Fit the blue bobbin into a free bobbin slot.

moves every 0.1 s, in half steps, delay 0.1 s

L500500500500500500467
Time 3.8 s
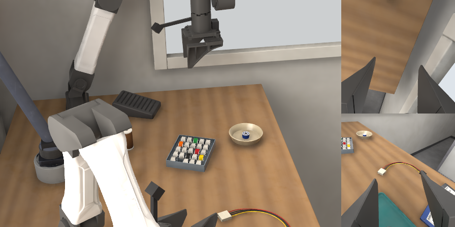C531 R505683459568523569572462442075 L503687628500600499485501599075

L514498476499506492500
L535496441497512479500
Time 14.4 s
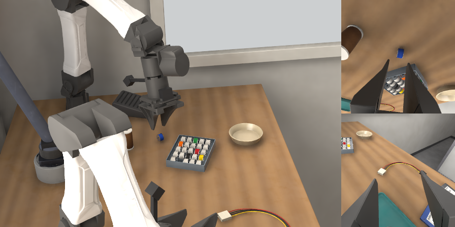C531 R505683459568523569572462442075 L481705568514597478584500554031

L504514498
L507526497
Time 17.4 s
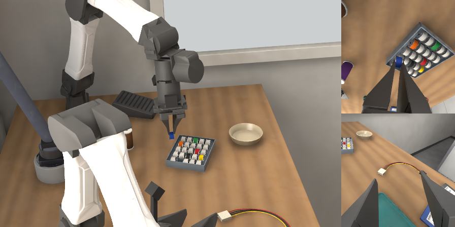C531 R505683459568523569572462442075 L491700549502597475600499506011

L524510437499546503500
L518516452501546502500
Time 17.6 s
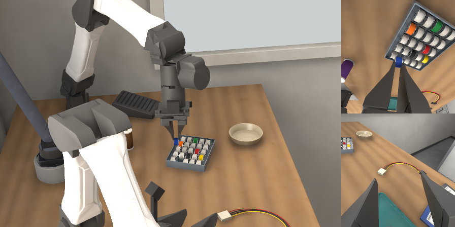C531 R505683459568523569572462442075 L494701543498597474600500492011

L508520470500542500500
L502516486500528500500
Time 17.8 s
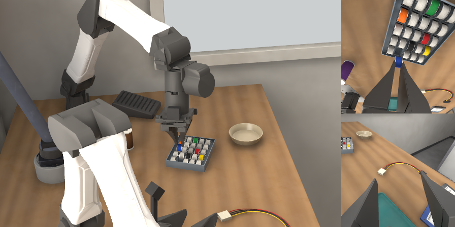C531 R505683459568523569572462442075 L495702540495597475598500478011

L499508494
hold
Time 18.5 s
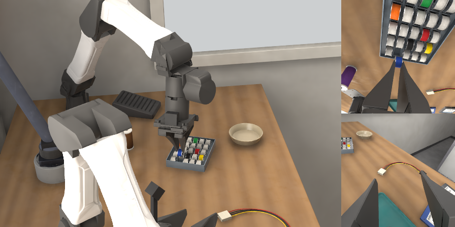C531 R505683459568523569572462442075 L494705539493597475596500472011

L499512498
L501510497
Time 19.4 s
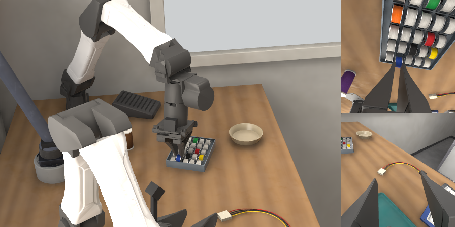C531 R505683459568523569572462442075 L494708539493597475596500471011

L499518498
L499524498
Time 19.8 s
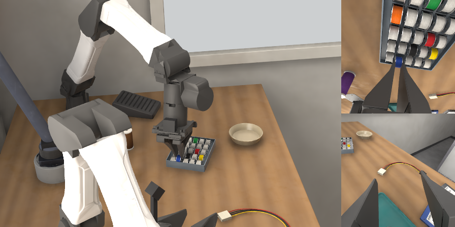C531 R505683459568523569572462442075 L494709539493597475596499471011

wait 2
L501520497501502502503
hold
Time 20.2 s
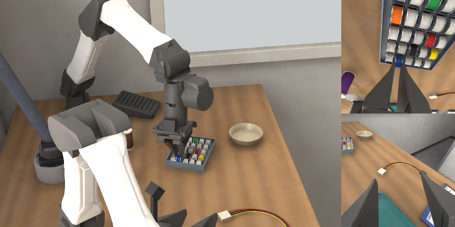C531 R505683459568523569572462442075 L494710539493597475596500471014

hold
L501504497499502498497
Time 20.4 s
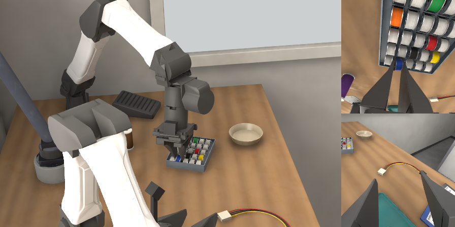C531 R505683459568523569572462442075 L494710539492597476596500471014

L502488499
L503466501500502500496
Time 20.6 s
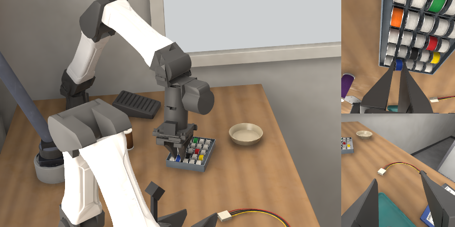C531 R505683459568523569572462442075 L494710539492597475596500471012

L498432505
L491410510
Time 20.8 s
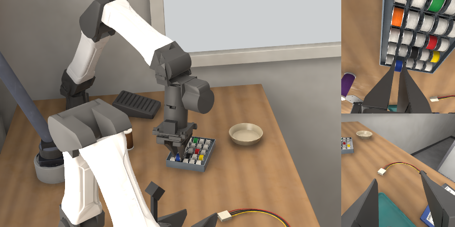C531 R505683459568523569572462442075 L494705539492597476596501471012

L482404519
L476414524500500500540
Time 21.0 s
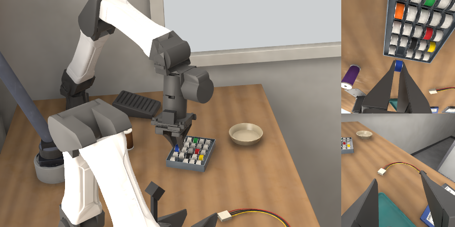C531 R505683459568523569572462442075 L493698540492597476596500471012

L477436521500500500540
L481456515500500500540
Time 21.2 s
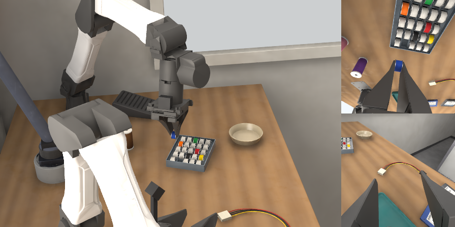C531 R505683459568523569572462442075 L491691542492597476596500471031

L489476509499500498533
hold
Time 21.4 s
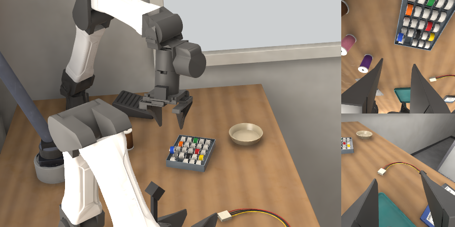C531 R505683459568523569572462442075 L489687544493597475596500471074

L499496503500500500500
L500498500
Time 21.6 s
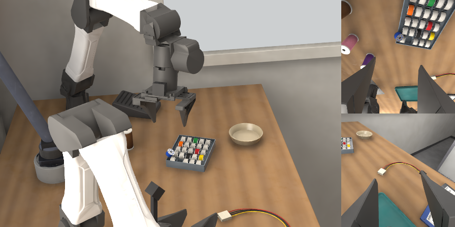C531 R505683459568523569572462442075 L489687544493597475596500471075

hold
hold
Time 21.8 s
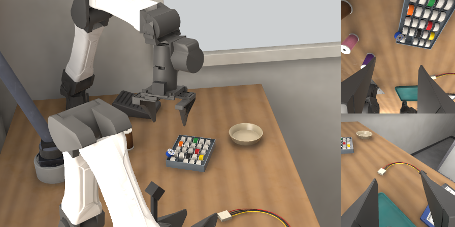C531 R505683459568523569572462442075 L489686544493597475596500471075

hold
L500498500500484500460
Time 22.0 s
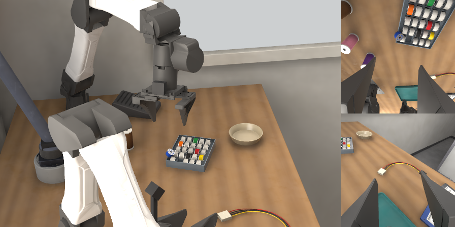C531 R505683459568523569572462442075 L489686544493597475596500471075

L500496500500468500460
L499494498500458500470
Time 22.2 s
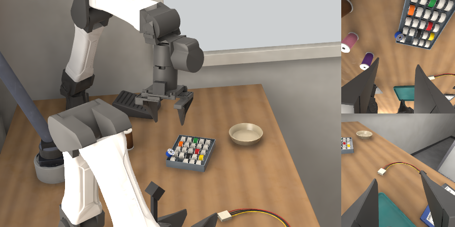C531 R505683459568523569572462442075 L489686544495597475598500479042

L499494498499456498500
L501496497499456498500
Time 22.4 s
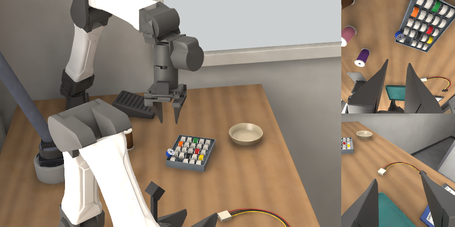C531 R505683459568523569572462442075 L489686544499597474600500497034

L502496499499454498500
L502498499497454499500
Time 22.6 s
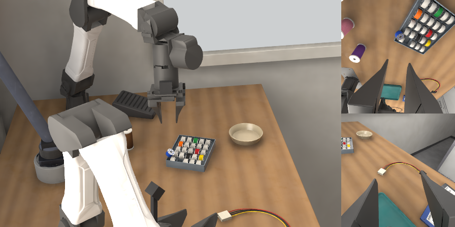C531 R505683459568523569572462442075 L489685544502597474600500508034

L502502499497456499500
L501506497499456498500
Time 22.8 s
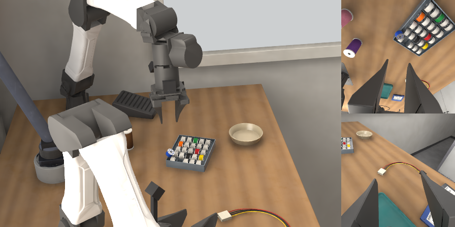C531 R505683459568523569572462442075 L489686544506596474597500522034

L502508499499456498500
L502510499499454498500
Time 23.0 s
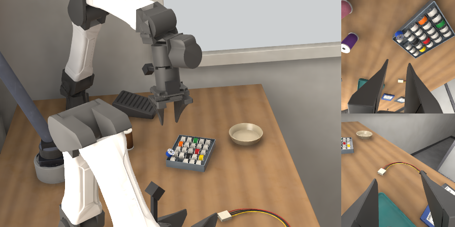C531 R505683459568523569572462442075 L489686544510596475593500536034

L502512499499456498500
L502514499499454498500
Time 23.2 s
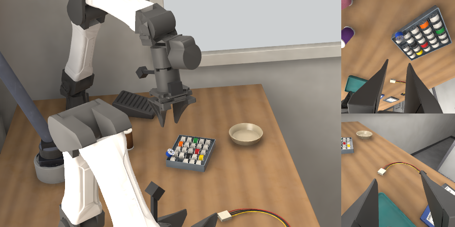C531 R505683459568523569572462442075 L489688543514596477587500549034

L500514500499456498500
L502516499499454498500
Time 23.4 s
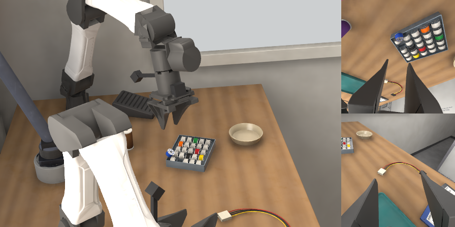C531 R505683459568523569572462442075 L489689543517596479579499561034

L502518499499456498500
L502522499497456499500
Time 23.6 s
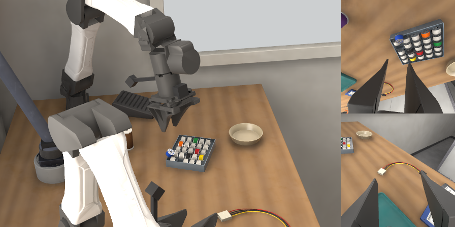C531 R505683459568523569572462442075 L489691543520596481570499572034

L502526499497454499500
L502530499499454498500
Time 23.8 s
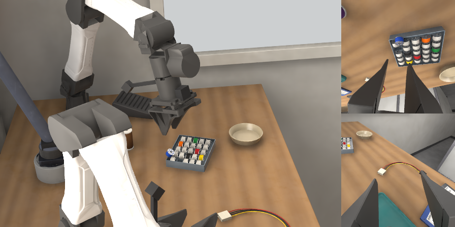C531 R505683459568523569572462442075 L489694543522596484559500581034

L503530501499454498500
L502534499499456498500
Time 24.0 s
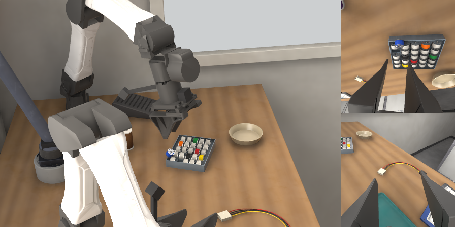C531 R505683459568523569572462442075 L489696544525596487546500589034

L500534500499458498500
L500524500500470500500
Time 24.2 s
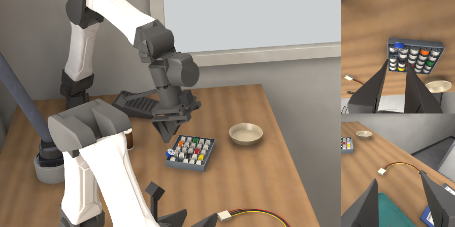C531 R505683459568523569572462442075 L489699543527596490534500594034

hold
hold
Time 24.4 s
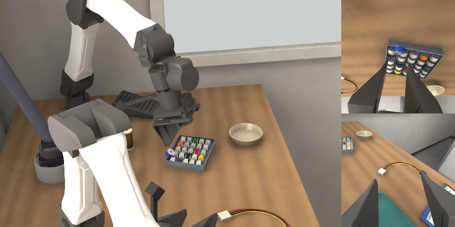C531 R505683459568523569572462442075 L489700543527596492528500596034

hold
L502520499
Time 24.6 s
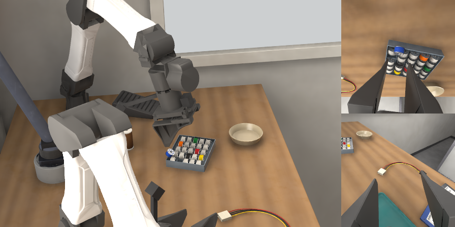C531 R505683459568523569572462442075 L489700543527596492528500596034

L504536498
L503538501
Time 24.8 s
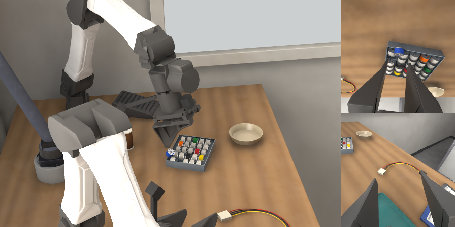C531 R505683459568523569572462442075 L489703543527596492528500596034

L503530501
L503524501
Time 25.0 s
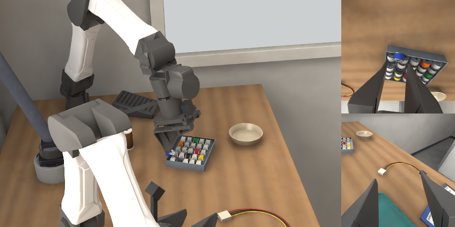C531 R505683459568523569572462442075 L489706543527596492528500596034

L502522499
hold
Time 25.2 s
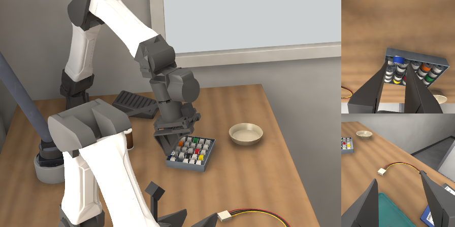C531 R505683459568523569572462442075 L489708543527596492528500596034

L503508501
hold
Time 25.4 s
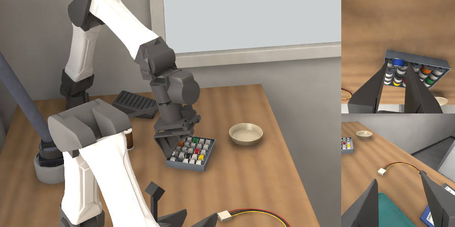C531 R505683459568523569572462442075 L489709543527596492528500596034

L500504500501500497483
hold
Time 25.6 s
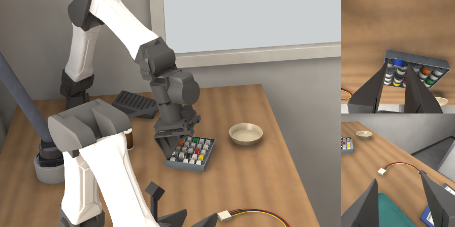C531 R505683459568523569572462442075 L489709543527596492528500596032

L503500501
hold
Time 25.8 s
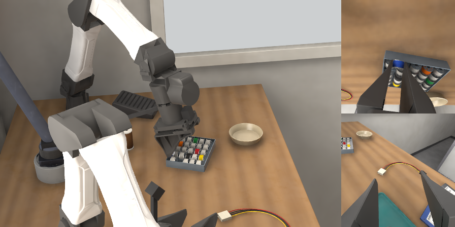C531 R505683459568523569572462442075 L489709543527596492528500596020

hold
L502500499500498500496
hold
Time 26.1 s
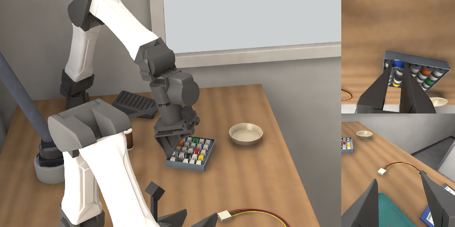C531 R505683459568523569572462442075 L489709543527596492528500596020

hold
hold
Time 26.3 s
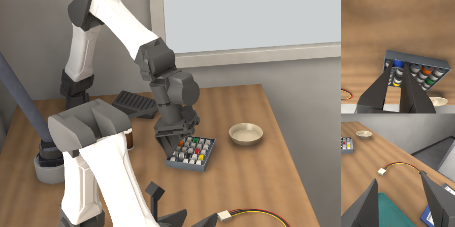C531 R505683459568523569572462442075 L489709543527596492528500596020

L498474505499490512500
L495450513496480521500
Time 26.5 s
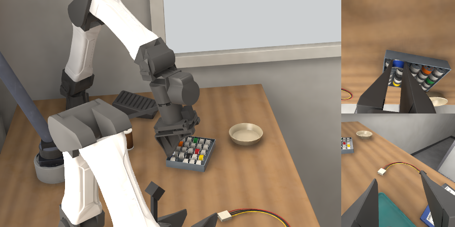C531 R505683459568523569572462442075 L489708544526596492526501596020

L492452521495474528500
L489472529496472530500
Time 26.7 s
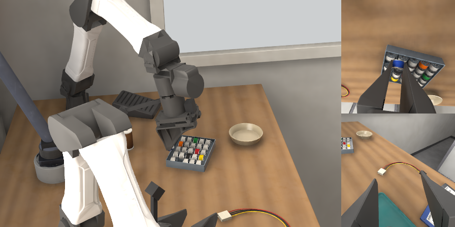C531 R505683459568523569572462442075 L489702545518598492518504598020

L489488534497472532500
L489494534497472532500
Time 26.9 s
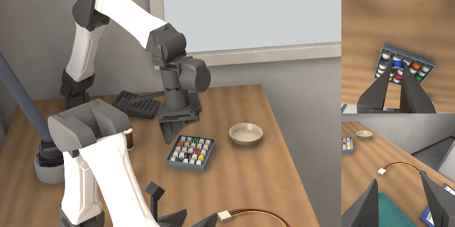C531 R505683459568523569572462442075 L488701548509599492509507599020

L487496534496472530500
L487496534496472530500
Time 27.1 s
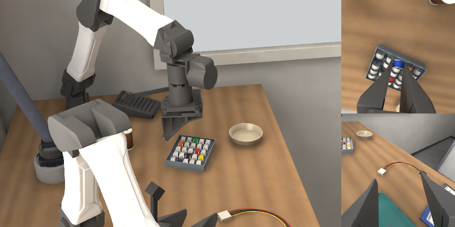C531 R505683459568523569572462442075 L487701552500600492500508600020

L487498534494472531500
L487500534494472531500
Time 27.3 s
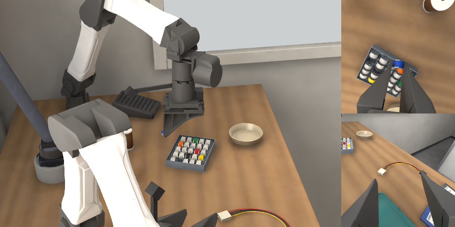C531 R505683459568523569572462442075 L486700555491599490490509599020

L486502533494472531500
L489506534497472532500
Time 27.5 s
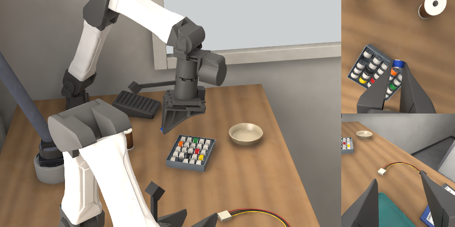C531 R505683459568523569572462442075 L485701558482598487480509598020

L489508534497472532500
L489508534494472531500
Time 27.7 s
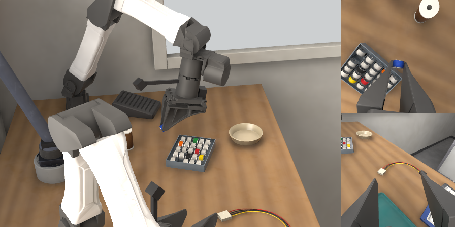C531 R505683459568523569572462442075 L484701562474595484471508595020

L486508533494472531500
L486510528494472531500
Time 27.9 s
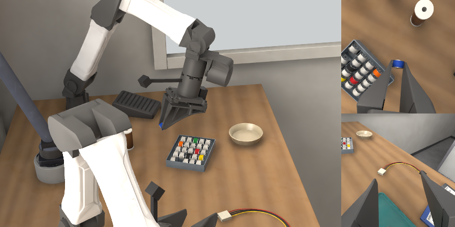C531 R505683459568523569572462442075 L483702565467592480462506592020

L487516521497472532500
L492520512496472530500
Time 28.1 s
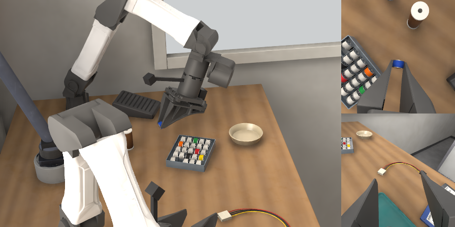C531 R505683459568523569572462442075 L482703567460588476454503589020

L495516504496480521500
hold
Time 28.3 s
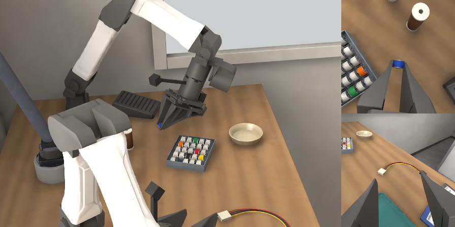C531 R505683459568523569572462442075 L481705568455585472447501585020

hold
hold
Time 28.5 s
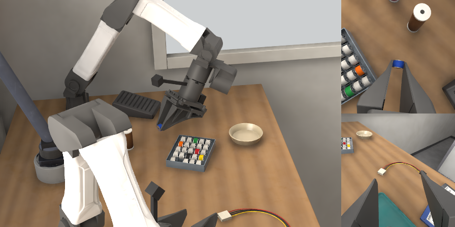C531 R505683459568523569572462442075 L481705568455584471447501585020

L497522499498500505500
L496544502495500509500
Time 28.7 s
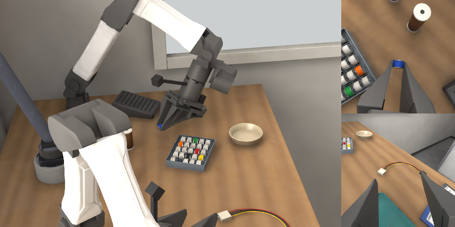C531 R505683459568523569572462442075 L481707568454584471447500585020

L498546501495500509500
L497534499
